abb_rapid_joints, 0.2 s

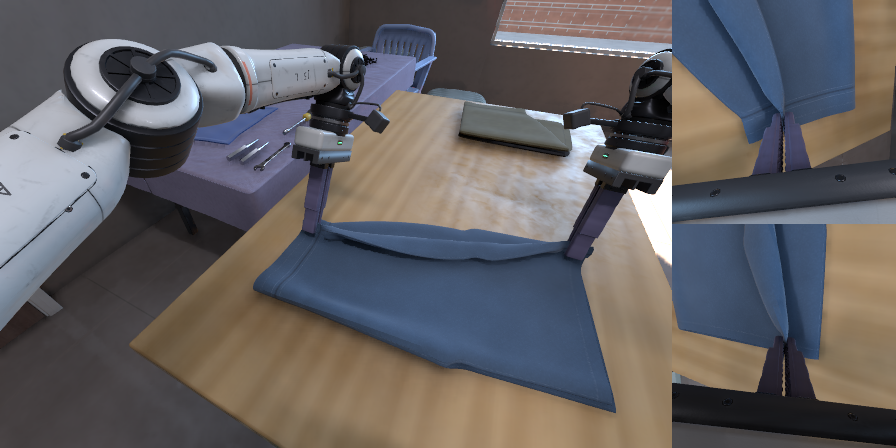R joints 103 23 -124 35 -52 104 -68, 551 -311 33, -33 9 -94, 90 -26 -34, 4. L joints 103 0 -127 33 -47 107 -79, 525 135 34, -41 12 -91, -87 25 42, 4. Torso joints 192. Base. Head 11 42. Camera 152 16 387, 73 14 -67, 19 -98 0
T_ROB_R: MoveAbsJ [103.4,23.4,-123.8,34.5,-52.2,103.5,-67.7], vmax, fine, tool0;
T_ROB_R: g_MoveTo 4.4;
T_ROB_L: MoveAbsJ [103.1,-0.4,-127.3,32.8,-46.7,107.2,-79.2], vmax, fine, tool0;
T_ROB_L: g_MoveTo 4.3;
Set_torso [191.8];
Set_base [0.0,0.0,0.0];
Set_head [11.2,42.2];

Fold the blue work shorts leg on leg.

T_ROB_R: MoveAbsJ [105.4,25.7,-123.9,40.0,-53.0,100.4,-65.4], vmax, fine, tool0;
T_ROB_R: g_MoveTo 17.4;
T_ROB_L: MoveAbsJ [105.7,2.5,-126.9,40.0,-47.0,102.8,-76.5], vmax, fine, tool0;
T_ROB_L: g_MoveTo 18.3;
Set_base [0.1,0.0,0.0];
